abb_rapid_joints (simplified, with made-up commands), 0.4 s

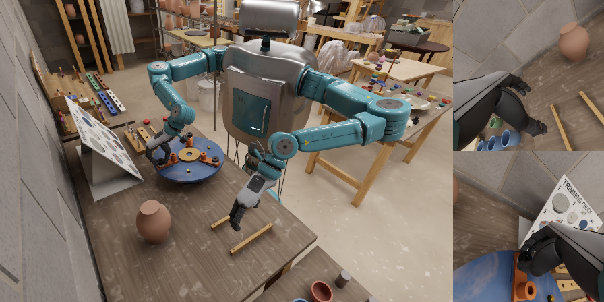R joints 92 21 -97 95 50 -98 117, 548 -122 118, 1 0 -100, 75 -66 0, 20, tips 14 27 124, 24 60 125, 6 64 126. L joints 112 60 -112 107 63 -54 58, 557 301 171, -1 -1 -100, -100 0 1, 78, tips 15 0 124, 24 -93 125, 6 -93 125. Torso joints 294. Base. Camera 910 510 706, -61 -50 -61, -65 76 3
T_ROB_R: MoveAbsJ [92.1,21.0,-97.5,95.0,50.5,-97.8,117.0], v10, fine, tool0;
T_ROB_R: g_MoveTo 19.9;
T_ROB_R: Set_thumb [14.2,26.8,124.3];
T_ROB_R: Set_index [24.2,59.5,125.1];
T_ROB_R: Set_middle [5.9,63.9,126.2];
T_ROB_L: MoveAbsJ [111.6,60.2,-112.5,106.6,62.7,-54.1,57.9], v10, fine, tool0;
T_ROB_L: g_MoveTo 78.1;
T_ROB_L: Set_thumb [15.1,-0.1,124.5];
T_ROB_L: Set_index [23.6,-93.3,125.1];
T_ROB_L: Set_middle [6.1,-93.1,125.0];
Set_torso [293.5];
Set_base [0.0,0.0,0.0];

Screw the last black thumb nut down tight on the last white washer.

T_ROB_R: MoveAbsJ [94.6,4.1,-101.4,63.0,74.5,-111.0,150.4], v400, fine, tool0;
T_ROB_R: g_MoveTo 5.2;
T_ROB_R: Set_thumb [18.0,51.2,116.3];
T_ROB_R: Set_index [21.9,48.9,121.1];
T_ROB_R: Set_middle [5.4,48.0,119.5];
T_ROB_L: MoveAbsJ [111.7,60.4,-112.4,106.6,62.8,-54.1,57.8], v10, fine, tool0;
T_ROB_L: g_MoveTo 78.4;
T_ROB_L: Set_thumb [15.1,0.2,124.3];
T_ROB_L: Set_index [23.6,-93.5,125.1];
T_ROB_L: Set_middle [6.1,-93.3,125.0];
